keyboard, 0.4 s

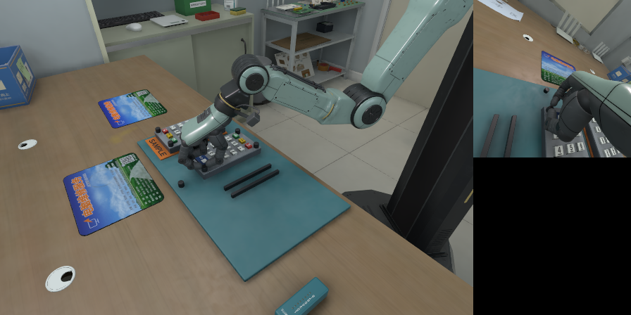R -96 482 570, 0 100 -1, -99 0 -16, 0, tips 22 42 129, 25 69 131, 8 53 76, -13 51 68. Base. Camera 522, -2 62 78, 100 2 0

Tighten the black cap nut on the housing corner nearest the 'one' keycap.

> d1 e30 x1
